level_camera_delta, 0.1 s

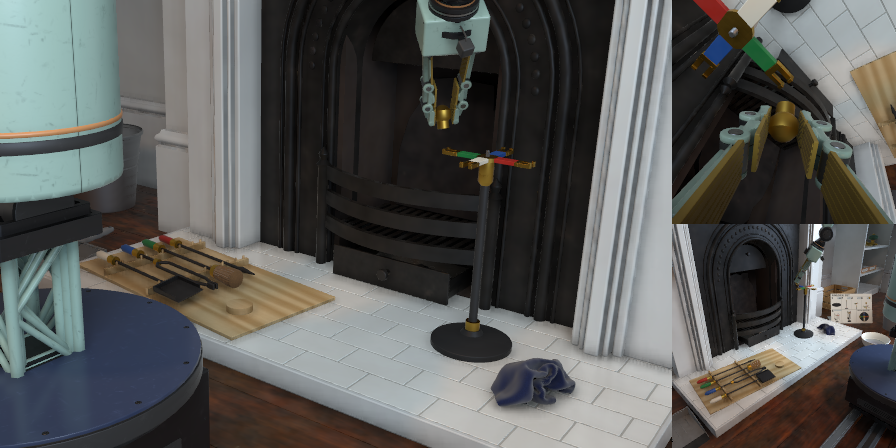R 222 262 1618, 5 86 51, -99 10 -8, 34. Base. Camera 794, 1 30 95, 100 -3 0

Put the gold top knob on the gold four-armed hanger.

R538493470514518505467 B500500500
